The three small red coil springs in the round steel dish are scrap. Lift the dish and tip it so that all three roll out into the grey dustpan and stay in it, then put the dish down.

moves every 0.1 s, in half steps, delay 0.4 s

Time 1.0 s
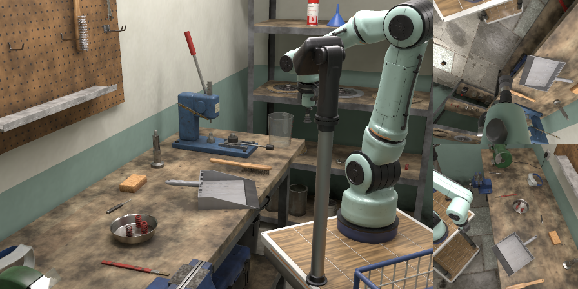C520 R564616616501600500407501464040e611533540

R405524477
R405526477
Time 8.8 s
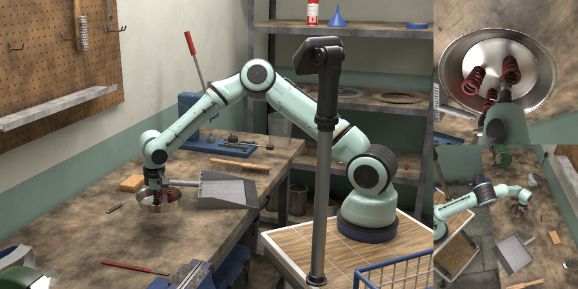C520 R448678603500600500426500433000e527578602

R574494557500464498500
R575494555500464500500
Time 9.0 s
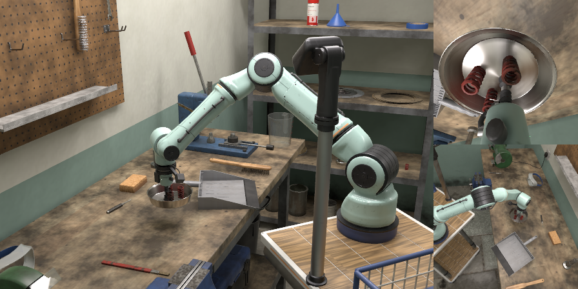C520 R456678610500600500436500424000e533575608

R575494555500466500500e560482538
R575494555500466498500e560486538
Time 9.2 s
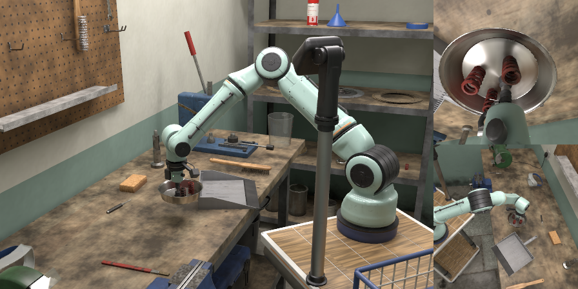C520 R464678616500600499447499415000e539572613

R573494555500464500500e559488532
R567494552502466500500e556488527
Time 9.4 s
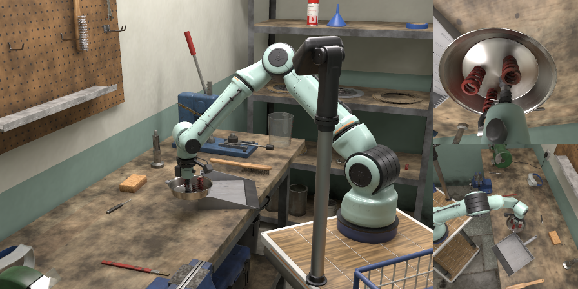C520 R473678623500600500460500409000e545569617

R560496546502472500500
R545496533500480498500
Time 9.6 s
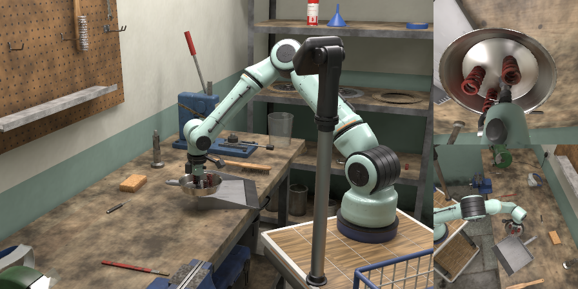C520 R481677629500600499472500404000e552567621

R527494517500486498500
R511494506
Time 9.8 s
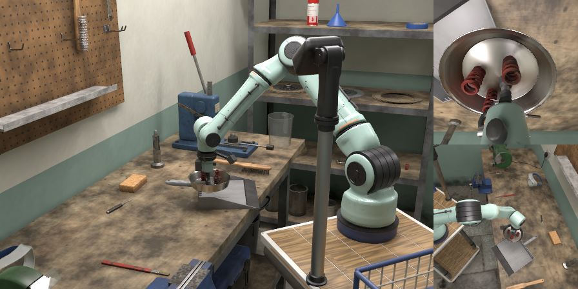C520 R489677636500600500486500401000e559566625

R504496501
hold
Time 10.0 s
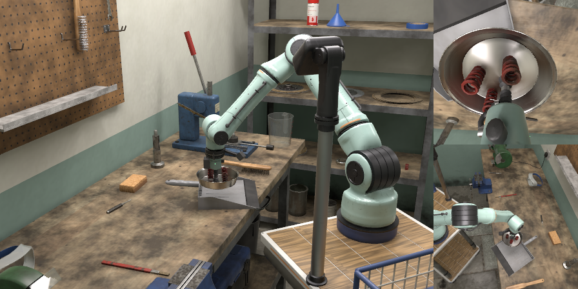C520 R495677641500600500496500400000e564565628

hold
hold
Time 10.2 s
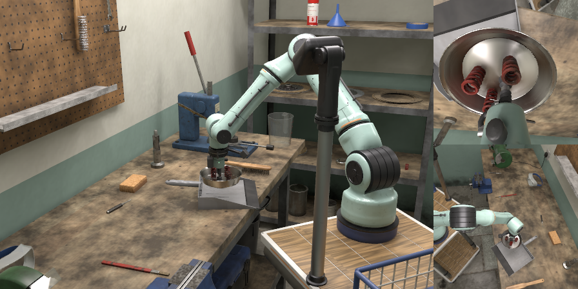C520 R497677642500600500500500400000e567564629

hold
hold
R498496498
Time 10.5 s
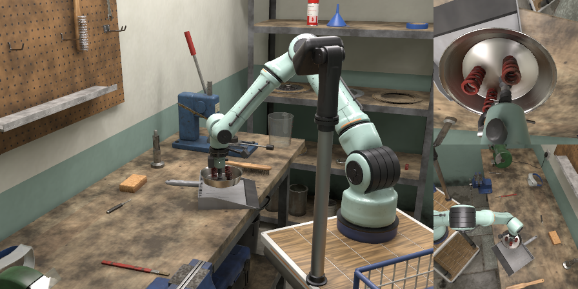C520 R497677642500600500500500400000e567564629

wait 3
R500496498496500501500
R500496498489500502500
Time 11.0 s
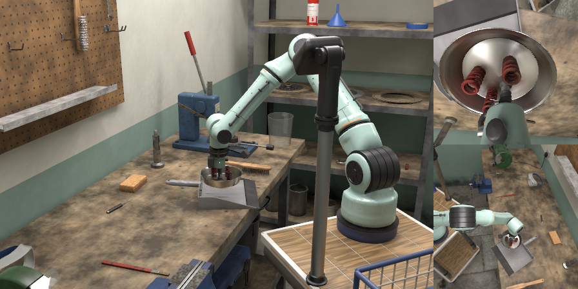C520 R497677642500600500500500400000e567564629

R500496500480500500500
R500496498472500499500
R500496498467500500500
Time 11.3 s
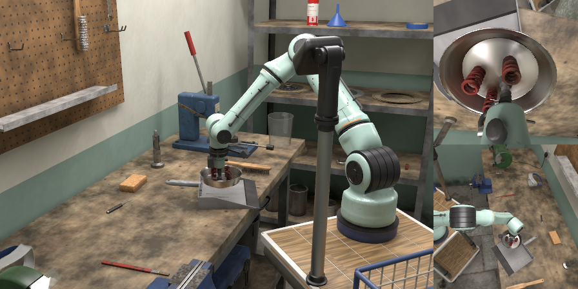C520 R497677642500600500500500400000e567564629

R498496498467500500500
R499496496467500500500
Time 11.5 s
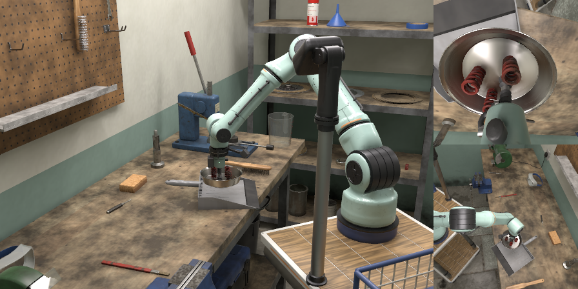C520 R497677642500600496500496400000e568565631

R499496496465500499500
R498496498465500499500
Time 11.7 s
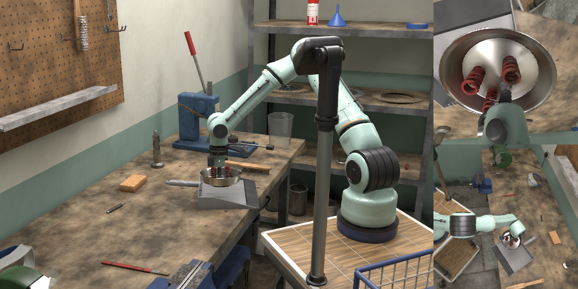C520 R497677642500599485500485401000e571569636

R498496498467500502500e517560540
R499494496467500502500e517560538
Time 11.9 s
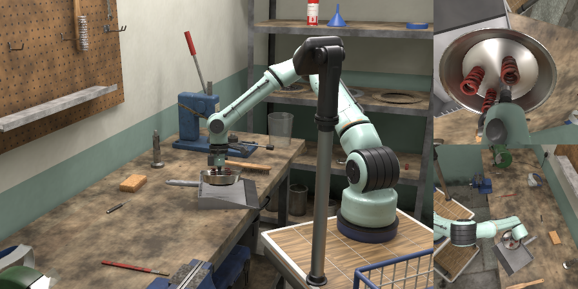C520 R497677642500596473500473404000e573575641

R500494498467500500500
R500494498467500500500
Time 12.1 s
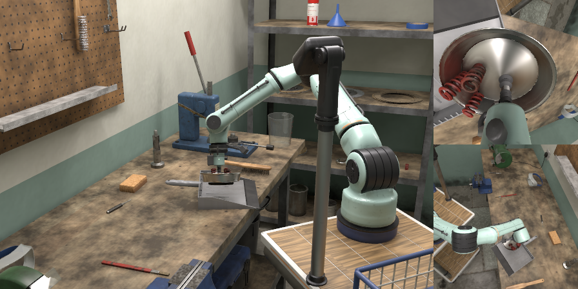C520 R497677642501592460500460408000e575580646

R500494498465500499500
R500492498465500499500
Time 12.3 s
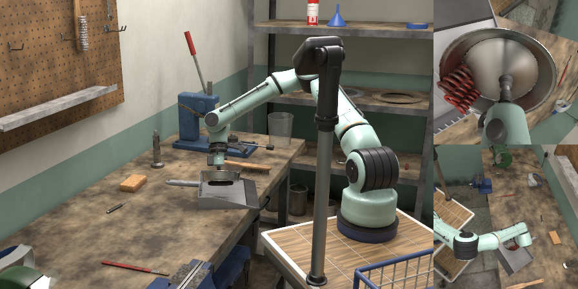C520 R497677642500586449500449414000e577587650

R498492498467500500500
R498492498467500500500
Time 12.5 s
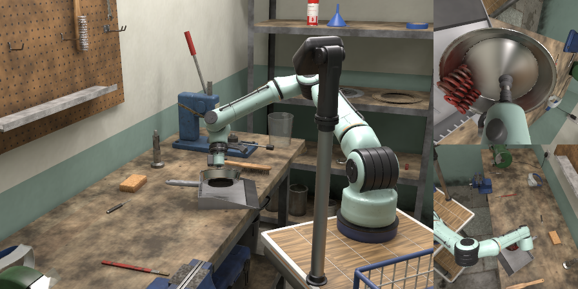C520 R497677642500578438500438422000e578593654

R500490498467500500500
R500488498467500500500
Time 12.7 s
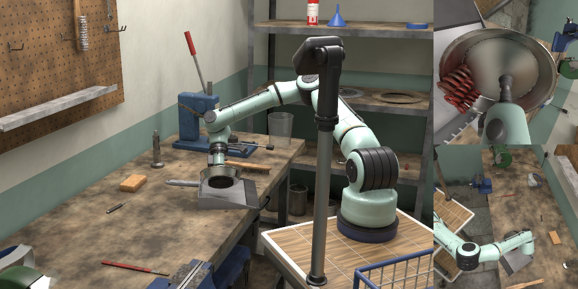C520 R497676641500569428500428431000e579599656

R500486498467500500500
R500486498469500500500
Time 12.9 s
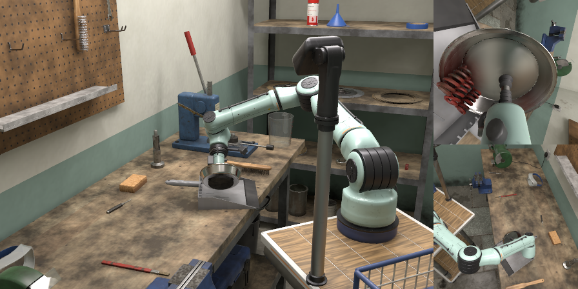C520 R497676641500560420500420440000e579605658

R500488498471500501500
R498488498476500499500
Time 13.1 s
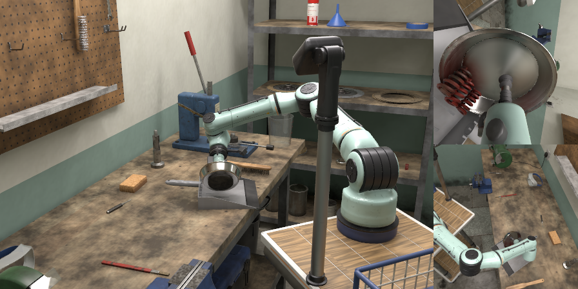C520 R497675642500549413500413451000e579611660

R498488498480500500500
R500488498482500501500e501532504
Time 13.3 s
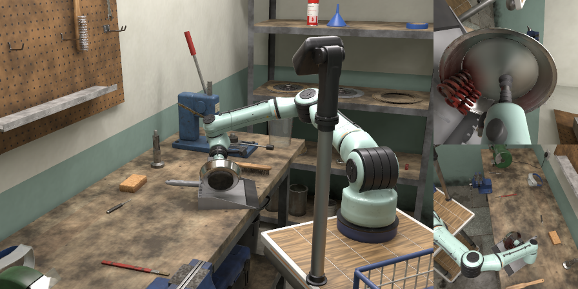C520 R497674641500537407500407463000e578616661

R500490498484500499500
R500488498484500499500
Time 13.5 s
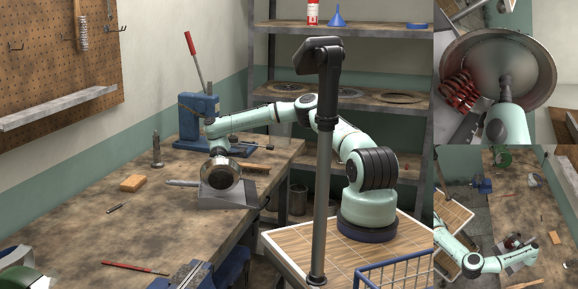C520 R497673642500526404500404474000e578621662

R501488496484500499500
R500488498484500499500
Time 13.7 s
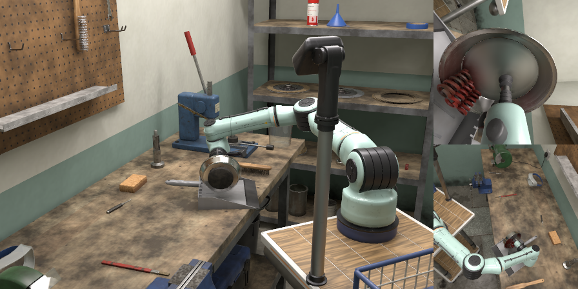C520 R497671642500518402500402482000e578624662

R500488498485500501500
R498488498485500501500
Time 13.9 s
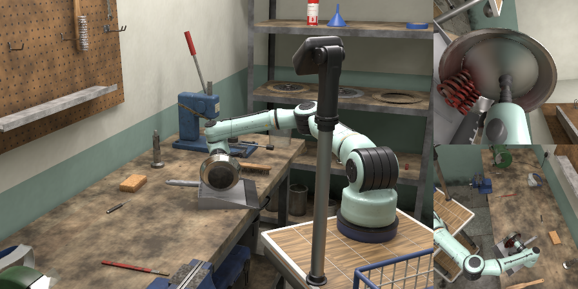C520 R497671642500512401500401488000e578627662

R498488498484500499500
R501488496486500499500
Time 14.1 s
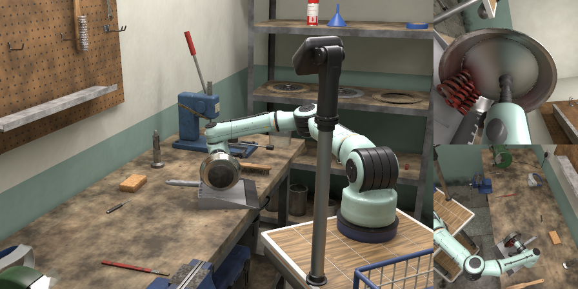C520 R497670641500506400500400494000e578630663

R500488498488500500500
R500492498
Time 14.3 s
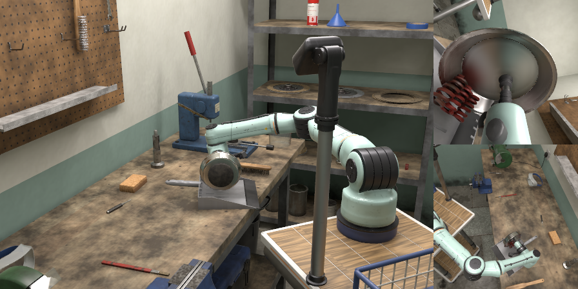C520 R497669642500500400500400500000e578632663

hold
hold
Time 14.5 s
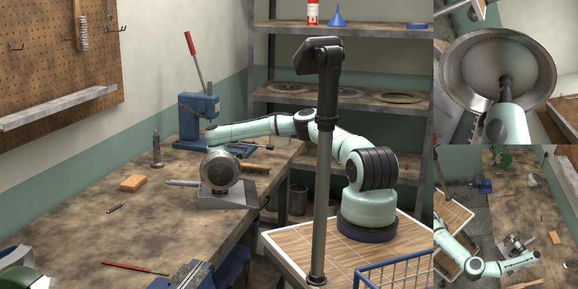C520 R497667642500493400500400507000e578634663

hold
R500496498504500499500
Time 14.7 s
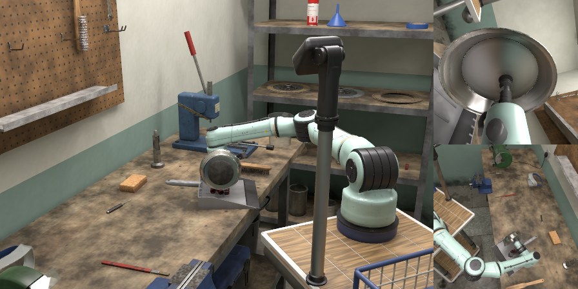C520 R497666642500489401500401511000e578635663

R500496498511500498500
R500496498522500494500
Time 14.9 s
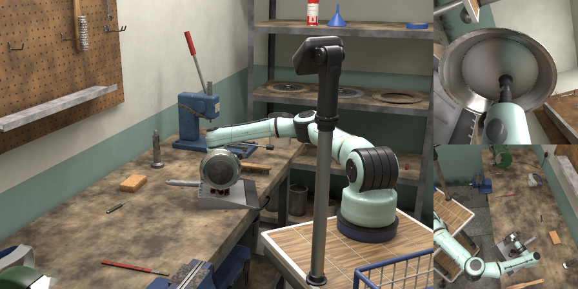C520 R497666642500488401500401512000e578635663

R498496498528500491500
R499496496532500490500
R499498496535500488500
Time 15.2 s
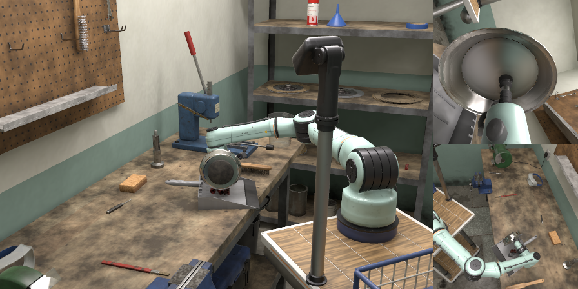C520 R497666642500489401499401511000e578635663

R495496493535502488500
R488496489534502490500e494446489
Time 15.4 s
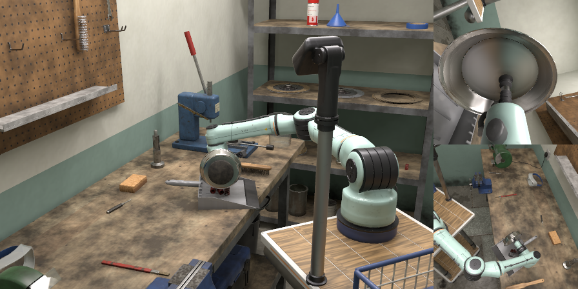C520 R497666642500496400497400504000e578631663

R477498481534502490500
R468498474534504490500
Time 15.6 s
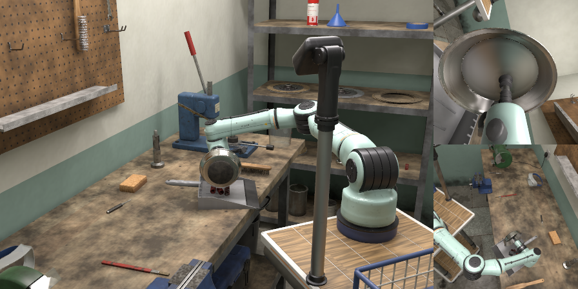C520 R497666641500509400494401491000e578625662

R460496464534506490500
R453496460534506490500
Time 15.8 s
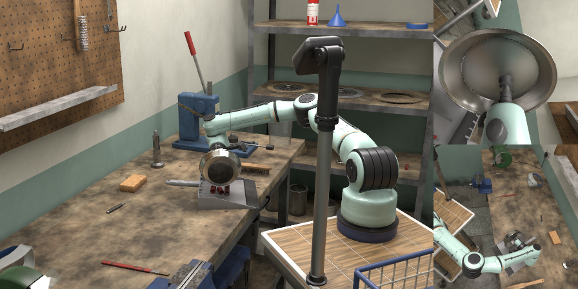C520 R496666641500522402489403478000e578618661

R444498454534504490500
R439498449534506492500
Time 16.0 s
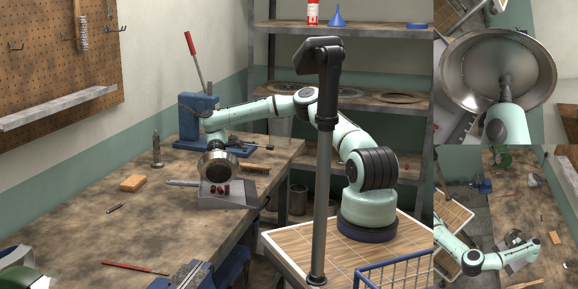C520 R494666639501534406485407466000e576612659

R435498445534508492500
R432498442536508493500e439456447
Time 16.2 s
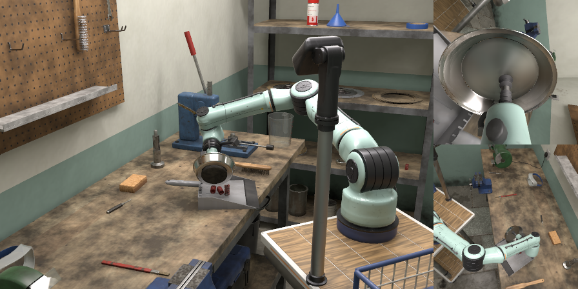C520 R489666636500546411481413454000e573605657

R428502439536508493500
R426508439534508494500
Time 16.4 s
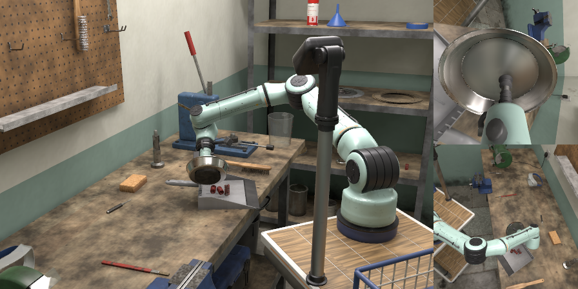C520 R483666631501558418477421444000e567599652

R424514438534508494500
R426518439536510495500
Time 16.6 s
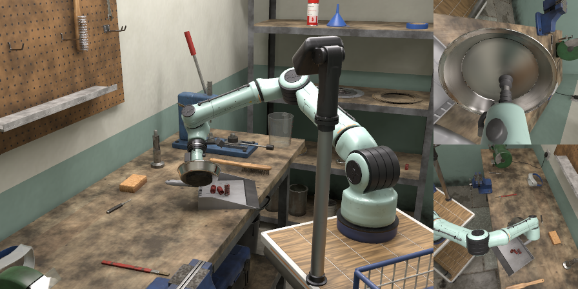C520 R476666625500568427473429435000e560593647

R426520439535510497500
R430524442535510497500
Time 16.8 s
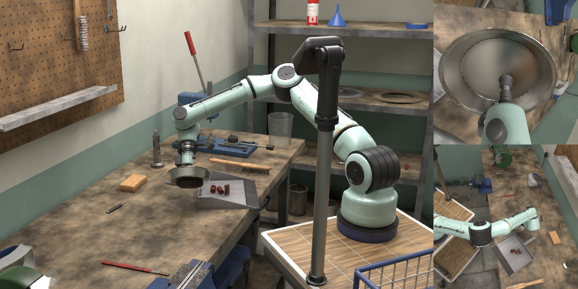C520 R468667618501577437469440426000e553589640

R431526444535510497500
R435524447535510497500e437512416
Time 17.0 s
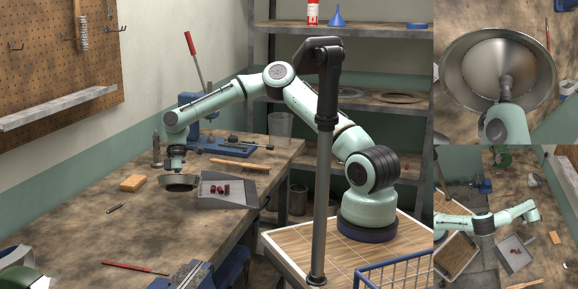C520 R460669612501585447466450420000e544586632

R442524452535512499500
R446524455533510498500
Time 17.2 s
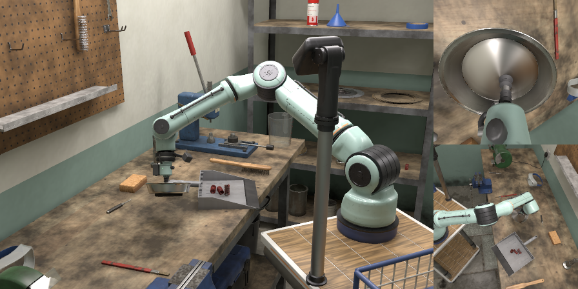C520 R451672605500591459462462416000e536585623

R448526455529508499500
R451530458520506500500
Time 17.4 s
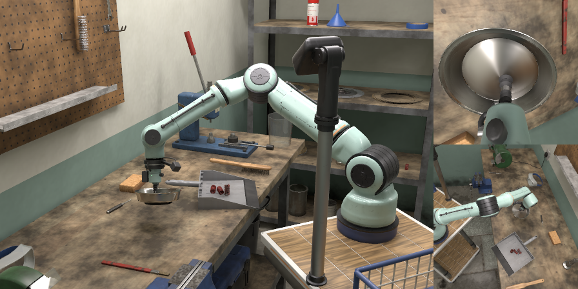C520 R444675599500596471459474413000e528585613

R470544474512504500500
R491558492
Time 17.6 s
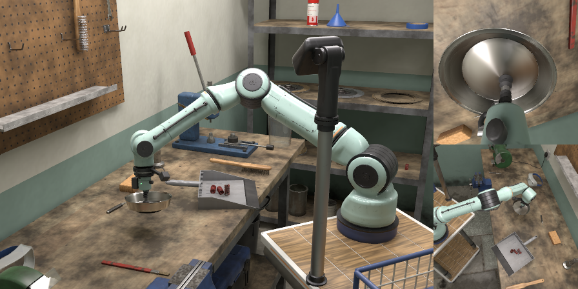C520 R437678593500599484455486412000e522587604

R502552502
R502536500
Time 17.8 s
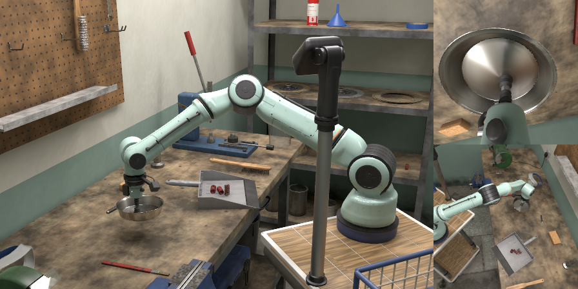C520 R431681588500600495452496412000e516590595

R502524500
R502518498500500500530
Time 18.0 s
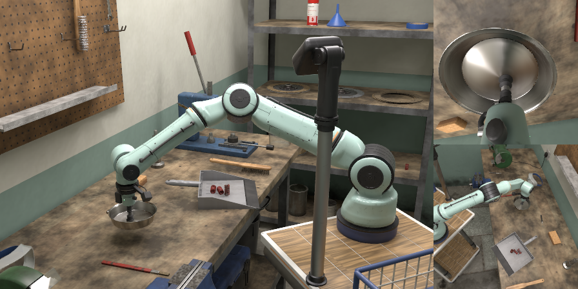C520 R427685585500600500451500413000e512595590

R502510498
hold
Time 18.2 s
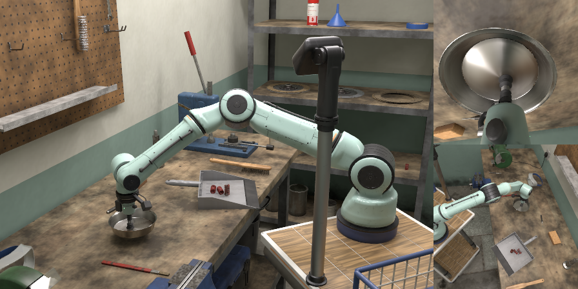C520 R427692585500600500450500413000e511598590

R502502498
hold
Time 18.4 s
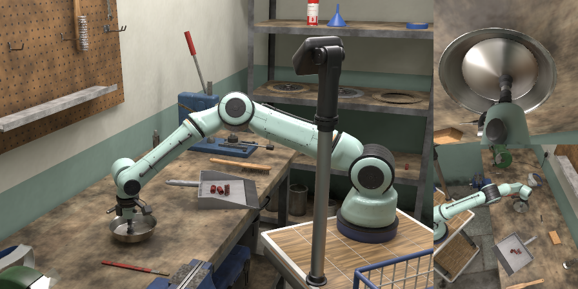C520 R427695585500600500450500413000e510600589

hold
hold
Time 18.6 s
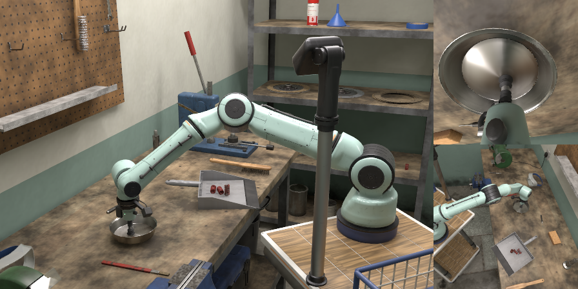C520 R427696585500600500450500413000e510600589

hold
hold
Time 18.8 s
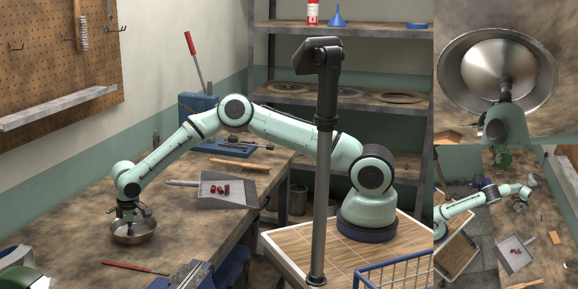C520 R427697585500600500450500413040e510601589

hold
R506498501
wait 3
R502486498
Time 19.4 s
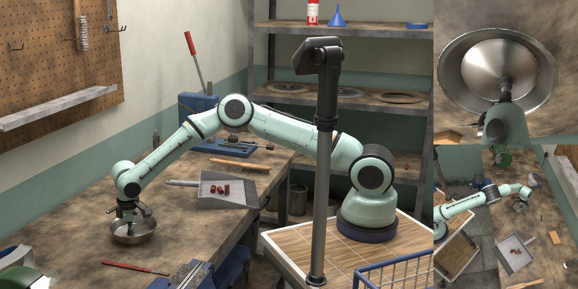C520 R427697585500600500450500413040e510601589

R502470498500502500500
R502446498500506500500
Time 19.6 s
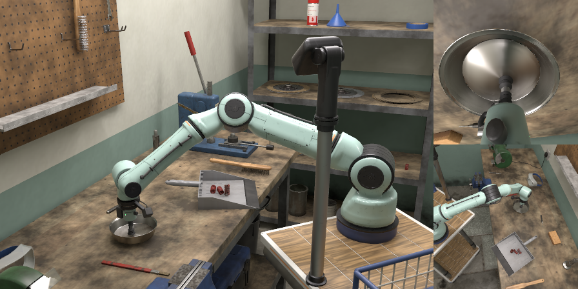C520 R427697585500600500450500413040e510600590

R504426499500510500500e518460503
R511416498500516500500e524452505
